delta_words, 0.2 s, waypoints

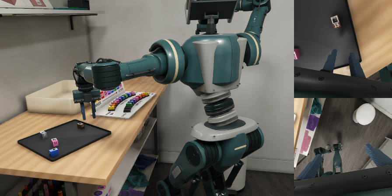R 350 179 1649, 0 100 0, 89 0 46, 110. L -269 413 1104, 1 100 1, 94 -1 33, 31. Base. Camera 1314, -1 29 96, 100 4 0

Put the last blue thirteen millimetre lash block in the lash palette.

R right 0 L left 29 near 59 cw 20
